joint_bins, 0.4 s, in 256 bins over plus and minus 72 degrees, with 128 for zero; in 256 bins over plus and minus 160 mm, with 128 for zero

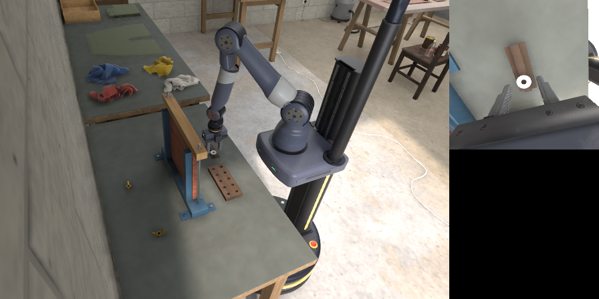R joints 46 59 109 0 12 42, 292 -242 799, 0 0 -100, -100 -2 0, 50. Torso joints 588. Base. Camera 770 758 1789, -35 -66 -67, -91 42 7

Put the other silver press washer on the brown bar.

128 132 126 128 126 128 115 128 128 128 128
